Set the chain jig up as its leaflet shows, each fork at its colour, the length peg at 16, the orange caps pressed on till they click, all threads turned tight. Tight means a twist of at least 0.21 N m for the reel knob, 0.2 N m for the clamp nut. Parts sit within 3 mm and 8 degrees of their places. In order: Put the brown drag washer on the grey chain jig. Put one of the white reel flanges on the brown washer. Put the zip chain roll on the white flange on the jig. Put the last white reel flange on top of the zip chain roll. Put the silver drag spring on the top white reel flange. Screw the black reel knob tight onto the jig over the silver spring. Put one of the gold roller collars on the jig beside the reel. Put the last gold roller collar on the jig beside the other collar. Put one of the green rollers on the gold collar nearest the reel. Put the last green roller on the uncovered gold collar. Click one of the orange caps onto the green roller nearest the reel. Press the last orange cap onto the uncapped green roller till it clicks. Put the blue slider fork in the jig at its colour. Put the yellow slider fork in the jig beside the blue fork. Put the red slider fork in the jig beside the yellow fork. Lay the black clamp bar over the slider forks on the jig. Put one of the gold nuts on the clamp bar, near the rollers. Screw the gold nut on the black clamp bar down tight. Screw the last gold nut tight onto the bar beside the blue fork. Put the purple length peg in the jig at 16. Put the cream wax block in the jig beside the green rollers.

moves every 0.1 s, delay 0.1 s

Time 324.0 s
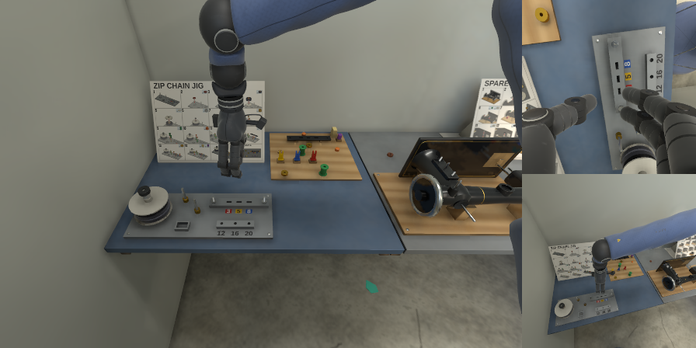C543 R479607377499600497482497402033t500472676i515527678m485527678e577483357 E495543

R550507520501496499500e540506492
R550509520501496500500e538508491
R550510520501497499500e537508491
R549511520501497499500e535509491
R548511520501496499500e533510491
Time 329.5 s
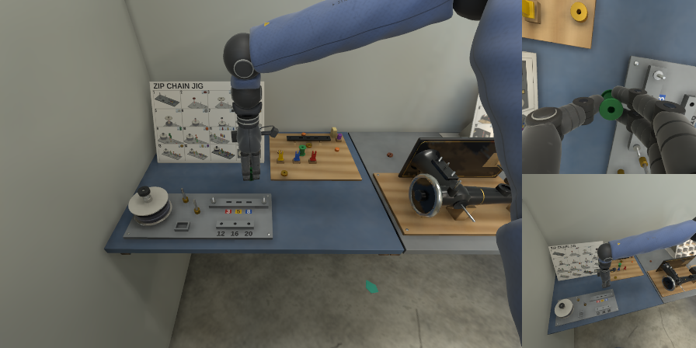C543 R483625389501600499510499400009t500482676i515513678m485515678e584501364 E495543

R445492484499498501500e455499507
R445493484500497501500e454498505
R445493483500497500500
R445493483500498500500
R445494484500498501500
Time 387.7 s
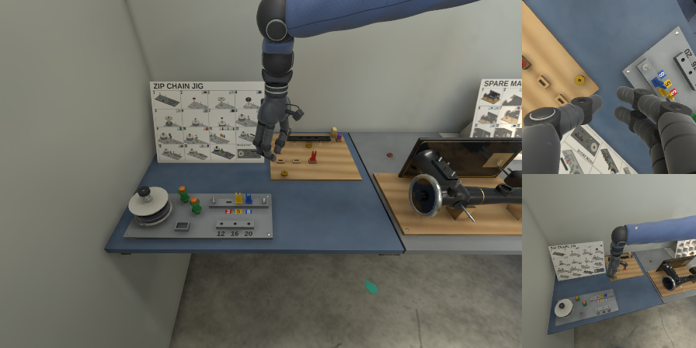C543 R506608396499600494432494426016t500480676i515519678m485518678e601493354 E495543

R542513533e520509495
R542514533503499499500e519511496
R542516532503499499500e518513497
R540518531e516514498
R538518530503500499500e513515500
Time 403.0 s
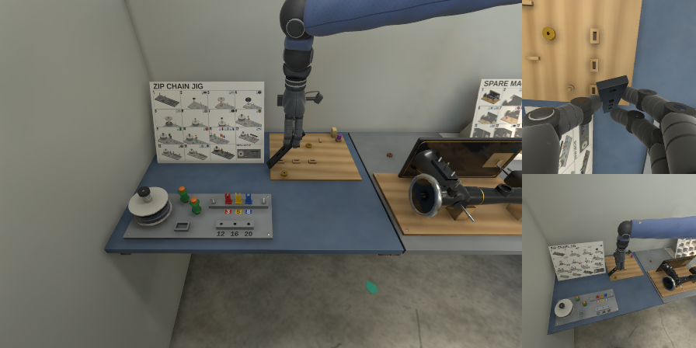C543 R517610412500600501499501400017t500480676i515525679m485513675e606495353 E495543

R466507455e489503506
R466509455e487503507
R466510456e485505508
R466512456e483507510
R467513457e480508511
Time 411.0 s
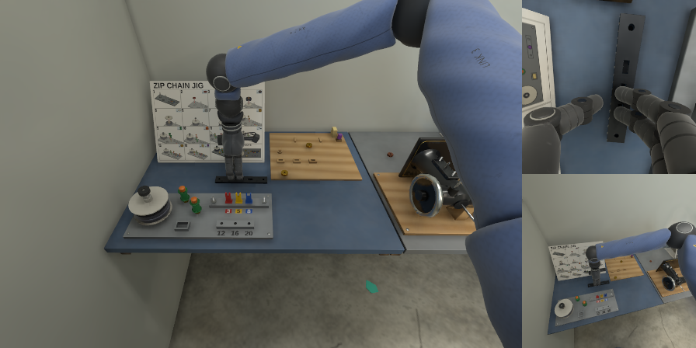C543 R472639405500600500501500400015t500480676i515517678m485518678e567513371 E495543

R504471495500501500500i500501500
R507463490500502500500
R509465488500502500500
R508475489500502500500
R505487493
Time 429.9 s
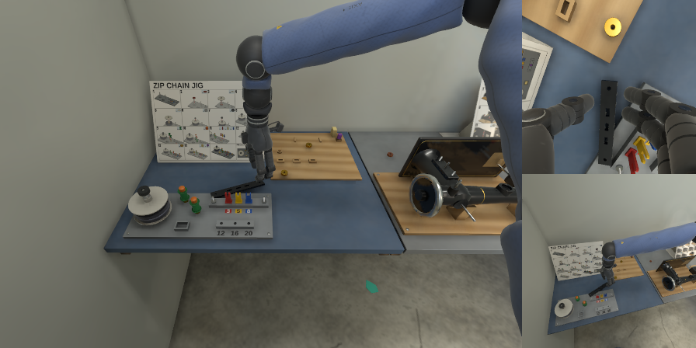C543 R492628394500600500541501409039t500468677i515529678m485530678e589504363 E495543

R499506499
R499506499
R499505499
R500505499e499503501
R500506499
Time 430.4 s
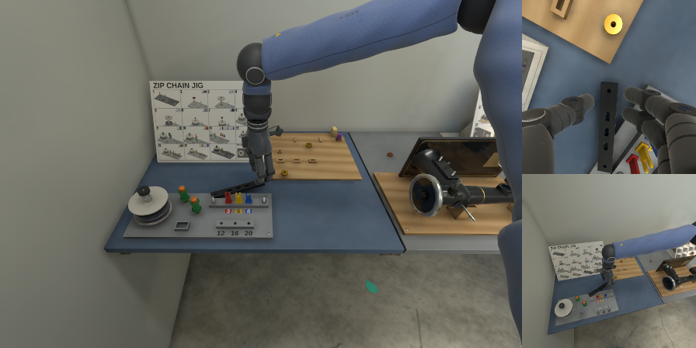C543 R492631395500600500541501409039t500468677i515529678m485530678e589506364 E495543

R499505499
R499504499
R499503499
R499503499
hold
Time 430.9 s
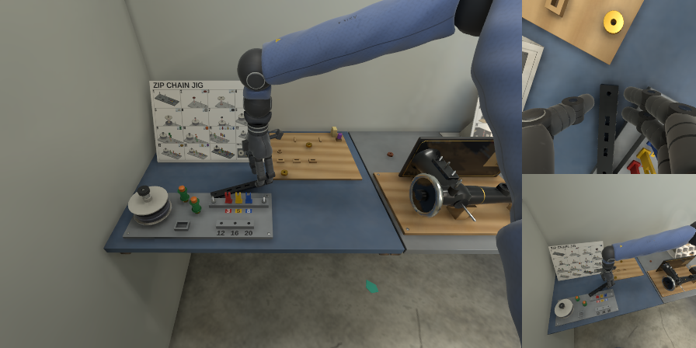C543 R492634395500600500541501409039t500468677i515529678m485530678e588507365 E495543

hold
hold
R499505499
R500511499
R500513499
R499508500
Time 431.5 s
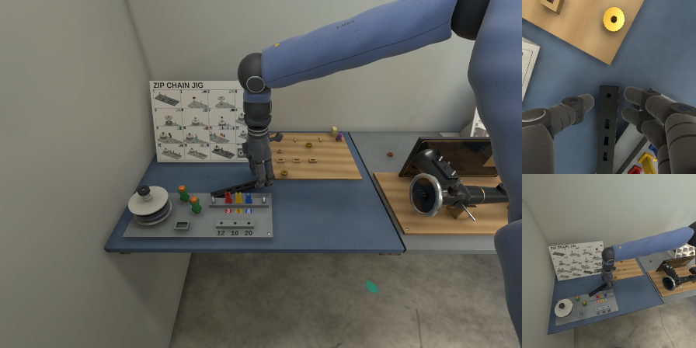C543 R492637395500600500541500409039t500468677i515529678m485530678e588509366 E495543

R498504501500498500500
R497500502500497500500
R496499505500496500500
R496499507500494500500
R494499509500492500500
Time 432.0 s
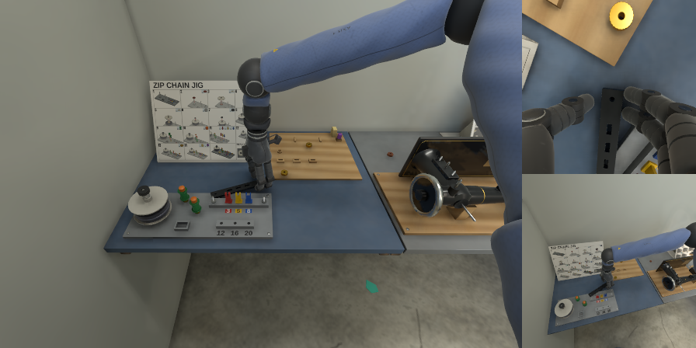C543 R491640396500600500545500410039t500468677i515530678m485530678e587511366 E495543

R493499511500491500500
R491498512500490500500
R490498512501489500500e487496502
R489498513501488500500
R489498512500488500500
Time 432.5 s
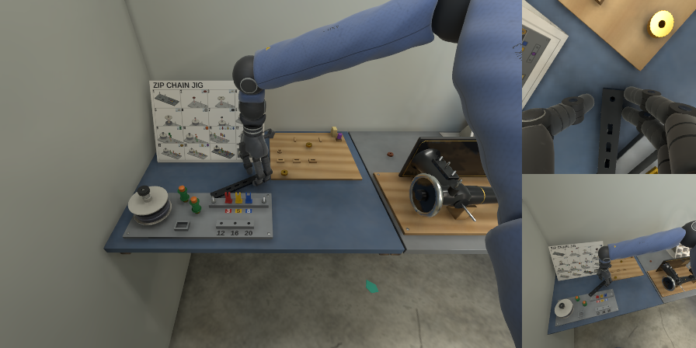C543 R487640402499600500559500419039t500468677i515530678m485530678e581510367 E495543

R488499511500489500500
R488499511501489500500
R488499510501489500500
R488498509500490500500
R489498507500491500500
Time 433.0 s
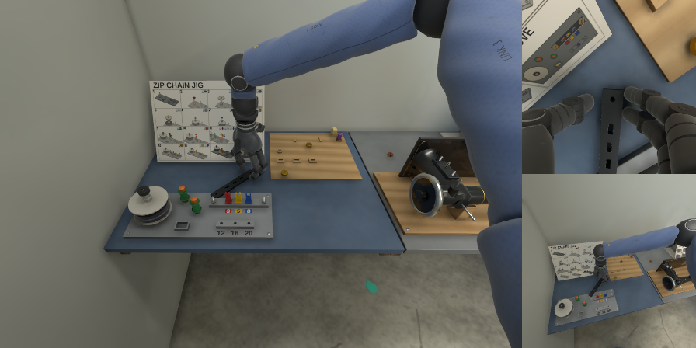C543 R482640409500600500575500434039t500468677i515530678m485530678e573509368 E495543

R490499506501492500500
R492499504501494500500
R494499503500495500500
hold
R498499500
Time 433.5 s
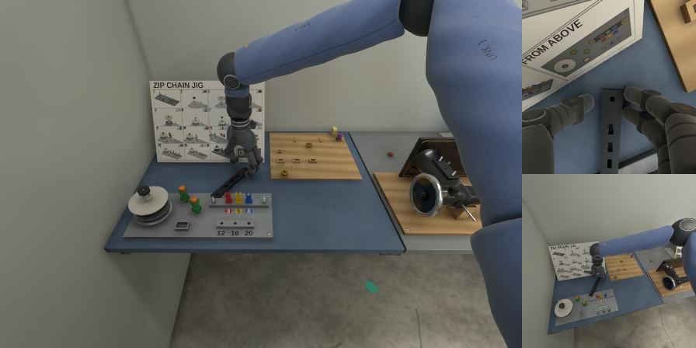C543 R477640412500600500583500444039t500468677i515530678m485530678e568508369 E495543

hold
hold
R500498497501499500500t500501500i500499500m500499500
R500498494501498500500t500504499i500497499m500497499
R498498490500498500500t500507499i500495499m500494499
R495499487t500501500i500499500m500499500
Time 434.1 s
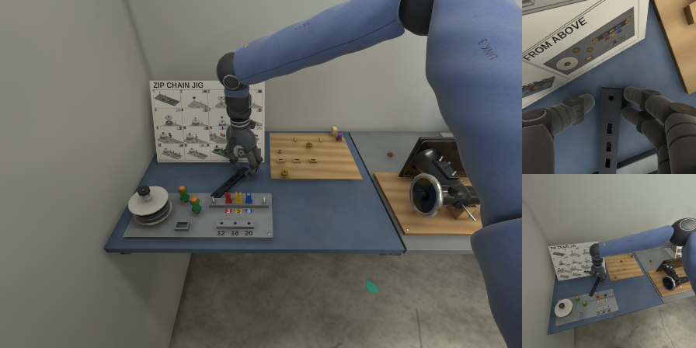C543 R477640411499600500584501446037t500469676i515529678m485529678e568508369 E495543

R490499483i500501501
R487499479
R485498478
R486499477i500501500m500501500e492500501
R488499480e492500501
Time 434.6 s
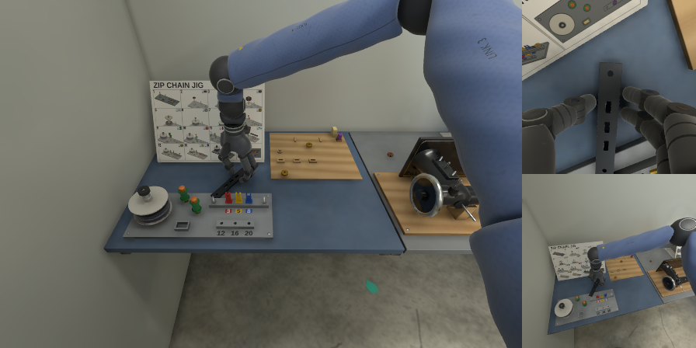C543 R473640402499600500585501447034t500471676i515528678m485528678e567508369 E495543

R490499484e494501501
R493500490e496502501
R495500493
hold
hold
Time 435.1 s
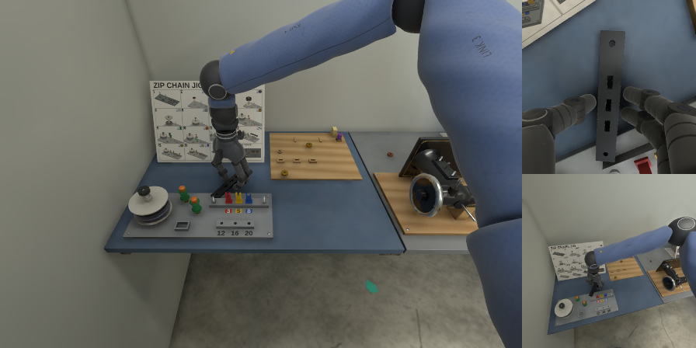C543 R468640396500600500585500447035t500471676i515529678m485528678e564507369 E495543

R499499499
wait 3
R499500499
hold
hold
R499500499500500499500t500504500i500496500m500496500
R499500499499500498500i500495500m500495500
Rt500504500i500495500m500495500
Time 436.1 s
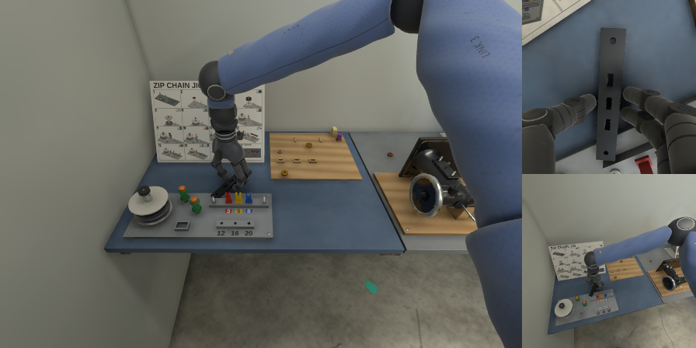C543 R468640395500600500585500447034t500472676i515528678m485528678e563507369 E495543

Rt500504500i500495500m500495500
Rt500499500i500495500m500499500
Rt500504499i500497499m500497499
Rt500509497i500495498m500494498
Rt500513496i500493497m500492497
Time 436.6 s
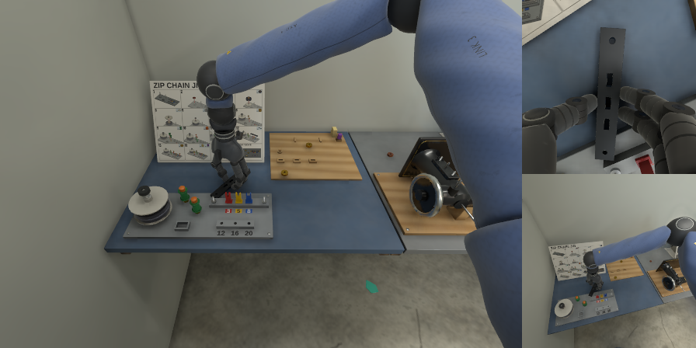C543 R468640395501600499585499447028t500473677i515523679m485523678e562507370 E495543

Ri500492497
Rm500491497
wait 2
R500499499
R500497499
R500492500
R499488500
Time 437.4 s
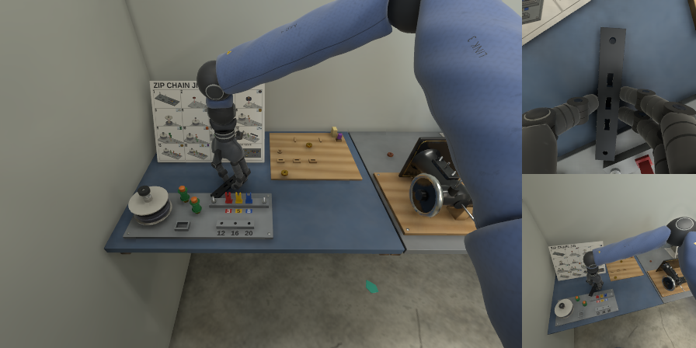C543 R468640395501600499585499447025t500475676i515523678m485523678e562507369 E495543

R499485501
R500485501
R500489500
hold
hold
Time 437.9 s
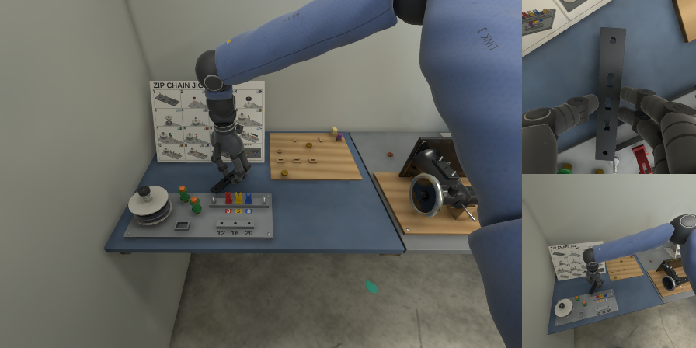C543 R468634396501600499585498447025t500475676i515523678m485523678e563504368 E495543

hold
R499493498500501500500
R500486496500503500500
R502479492501507500500
R503477488501512499500
R504479484500516499500
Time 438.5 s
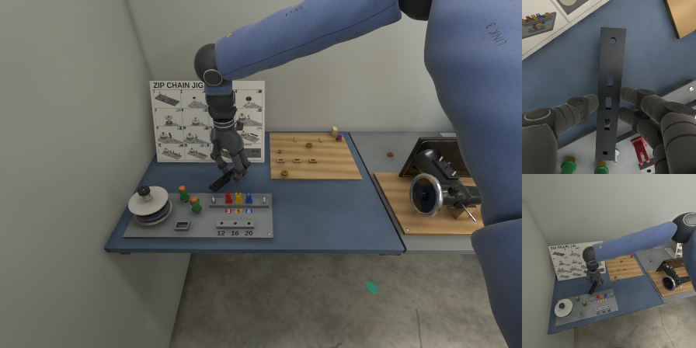C543 R469630394501600499582499443025t500475676i515523678m485523678e565501367 E495543

R503484483500518499500
R504489483501518498500e505497498
R504491482501518498500e504497498
R504492482500518499500e506499499
R504493482500518499500
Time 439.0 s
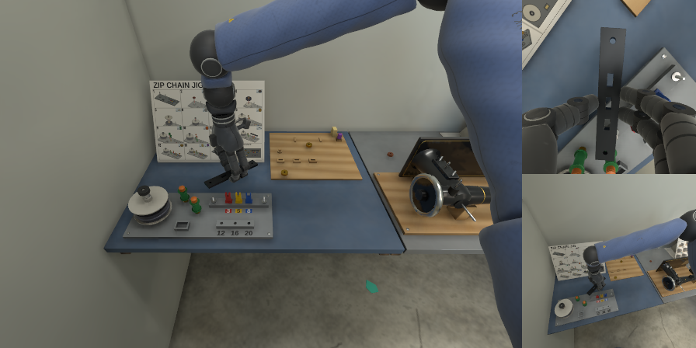C543 R471623387503600500563499422025t500475676i515523678m485523678e568498365 E495543

R504495483501518499500
R504497482501518499500e501492496
R504497482501518499500e498485493
R503498482501518499500e499489495
R504500482501518499500
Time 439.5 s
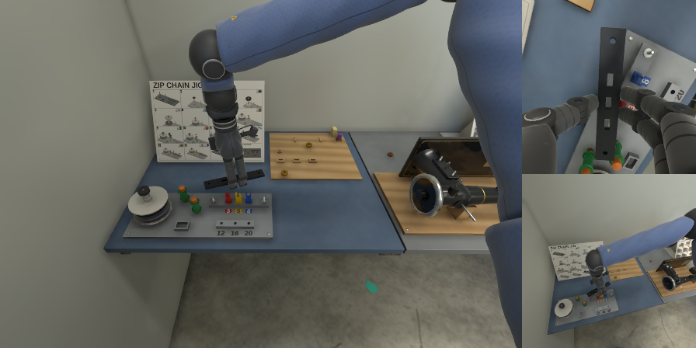C543 R474621378504600501531499405025t500475676i515523678m485523678e570494363 E495543

R504502483501518499500
R504507484501515499500
R502509488501512500500
R501506492500507500500
hold
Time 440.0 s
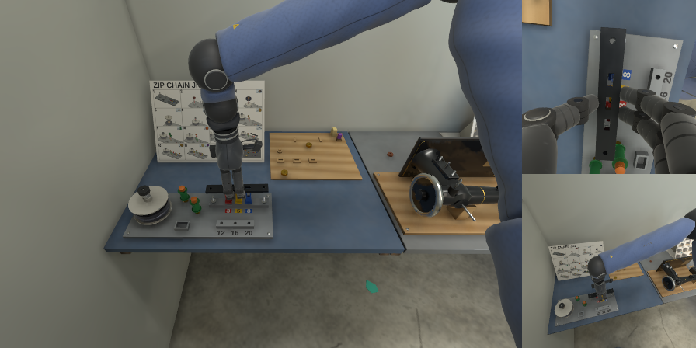C543 R476623370506600502502501400025t500475676i515523678m485523678e571496364 E495543

hold
R499499499
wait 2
R499499499501500499500
R499500499
R499501499501500499500
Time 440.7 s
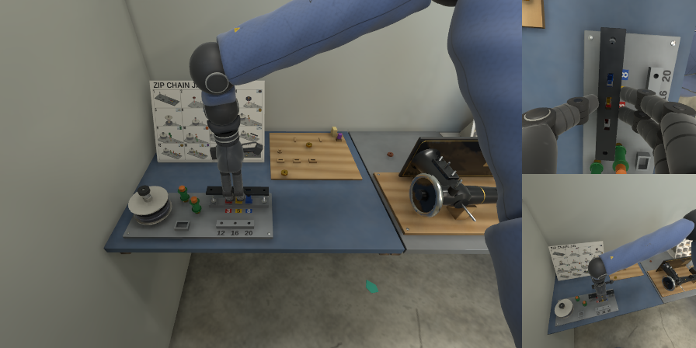C543 R476624369506600501500501400025t500475676i515523678m485523678e571496364 E495543

R499504499
R499507499
R499510499
R499511499
R499511499
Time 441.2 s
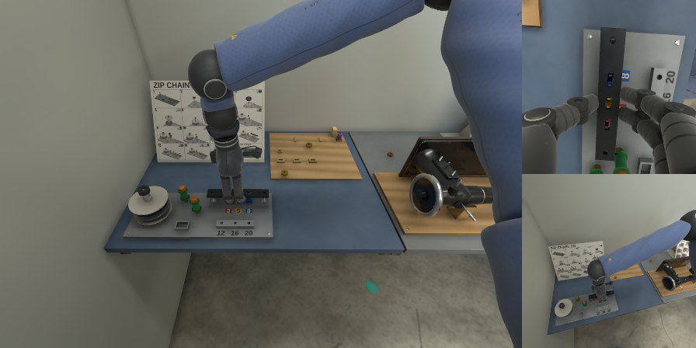C543 R476628369507600502500502400025t500475676i515523678m485523678e569498366 E495543

R500511499e497507503
R500511499
R500510499
R499506499
hold
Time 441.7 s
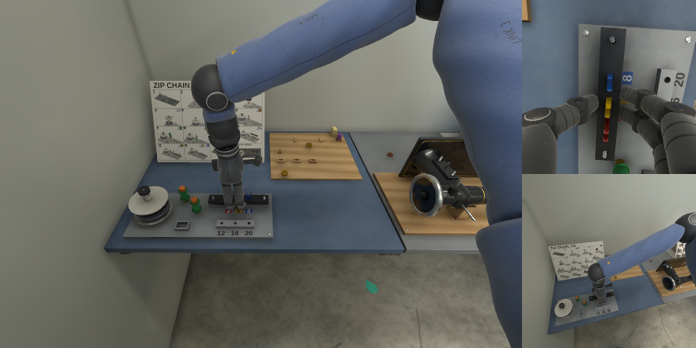C543 R476635369507600502500502400025t500475676i515523678m485523678e568502367 E495543

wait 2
Rt500506498i500496499m500496499
R499498499t500501500i500499500m500499500
Rt500498500i500501500m500501500
R499495499t500497500i500503500m500503500
R499484499t500497500i500504500m500503500
R501471501i500503500m500503500
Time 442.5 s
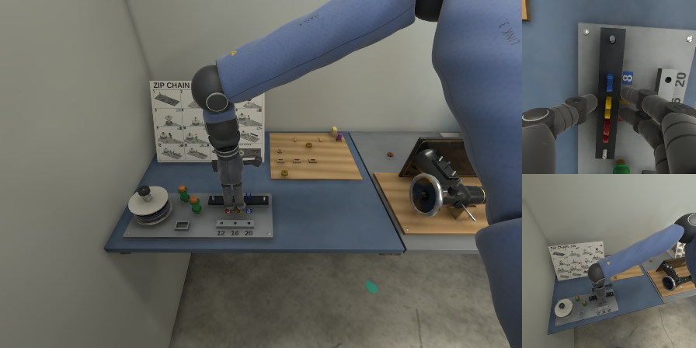C543 R476634369507600502500502400031t500472676i515525678m485525678e568502367 E495543

R507459506i500503500m500503500
R515455513e524475485
R525464524499500501500t500499500e533483486
R535480533499500502500e540494488
R540498537499500502500e541506493
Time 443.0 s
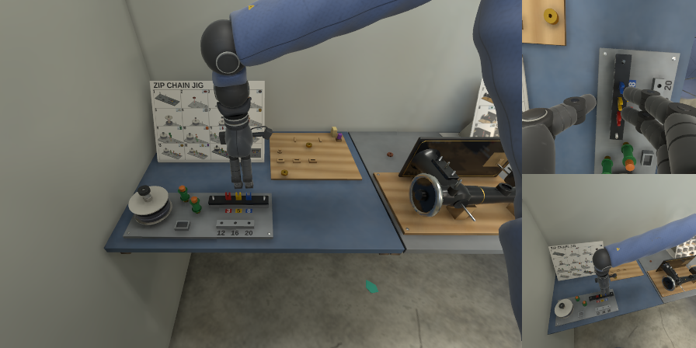C543 R484615377505600502500502400036t500470676i515529678m485528678e578492361 E495543

R540510537499500502500e537513496
R539518536e532517498
R538522536500501501500e529520499
R536526533500501502500e527523500
R534528531
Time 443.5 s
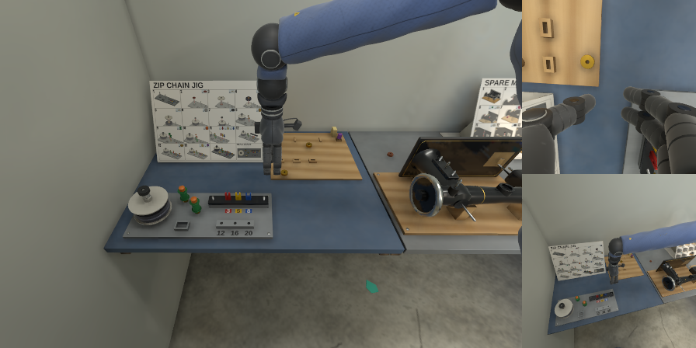C543 R505623396502600499499499400036t500470676i515529678m485528678e596497358 E495543

R526524524501500501500
R517519516
R508510507
R502503501501500500500
hold
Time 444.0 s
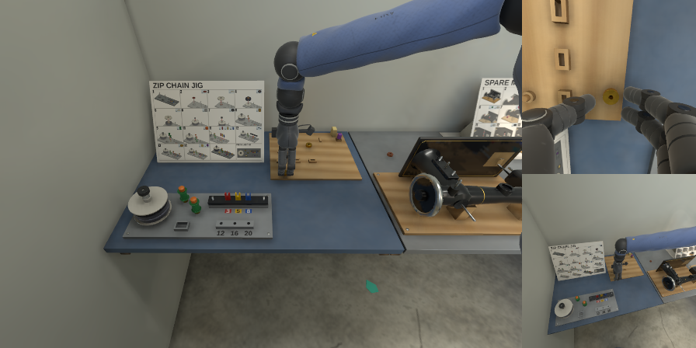C543 R515633406500600499499499400036t500470676i515529678m485528678e604506358 E495543

hold
R499503499t500504500i500496500m500496500
R499507499t500503499i500497499m500497499
R499508499t500502500i500497500m500497500
R499506499t500503499i500498499m500498499
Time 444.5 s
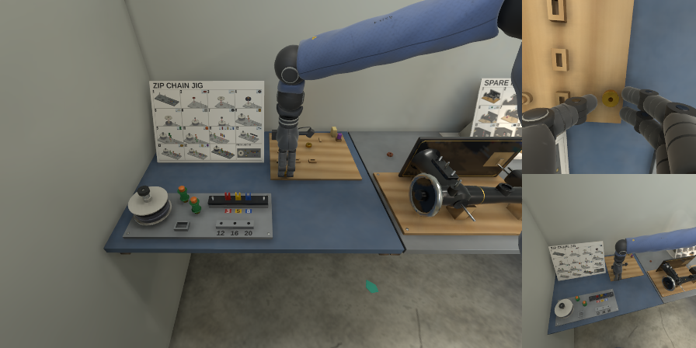C543 R515636406500600500499500400031t500473676i515526678m485526678e604507359 E495543

R499504499t500506499i500495499m500495499
R499503499t500501500i500499500m500499500
Rt500503500i500497500m500497500
Rt500497501i500502501m500502501
hold
